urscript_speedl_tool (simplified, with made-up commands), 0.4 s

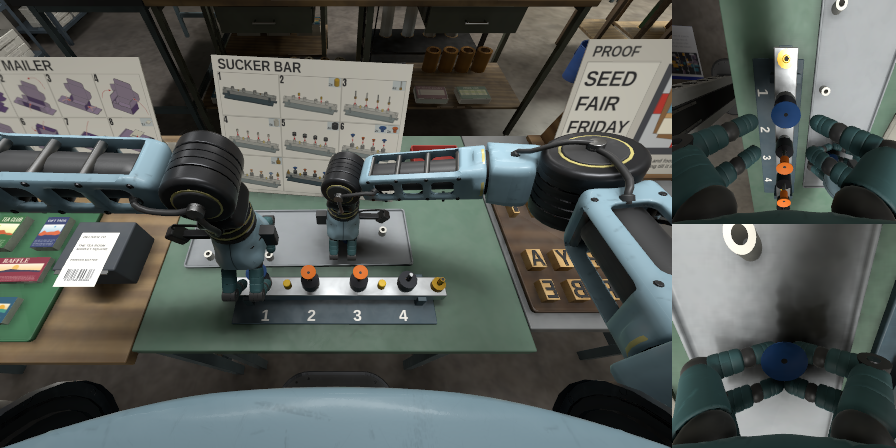R 15 567 308, 0 100 0, 0 0 -100, 8, tips 19 -12 109, 19 13 109, -19 8 106, -19 -8 106. L -127 425 185, 0 100 0, 0 0 100, 47, tips 19 31 115, 19 -31 115, -19 -31 115, -19 31 115. Base. Head 0 57. Camera 564, 0 84 54, 100 0 0

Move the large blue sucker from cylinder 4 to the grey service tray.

right: speedl(in_tool([0.000, 0.000, 0.000, 0.00, 0.00, 0.00]), a=5)
right: rq_move(243)
right: set_thumb([0.000, -0.003, 0.002])
right: set_index([0.000, 0.005, 0.003])
right: set_middle([0.000, 0.003, 0.002])
right: set_ring([0.000, -0.003, 0.002])
left: speedl(in_tool([-0.009, 0.000, 0.017, 0.00, 0.00, 0.00]), a=5)
left: rq_move(148)
left: set_thumb([0.000, 0.000, 0.000])
left: set_index([0.000, 0.000, 0.000])
left: set_middle([0.000, 0.000, 0.000])
left: set_ring([0.000, 0.000, 0.000])
set_base([0.000, 0.000, 0.000])
set_head([0.00, 0.00])
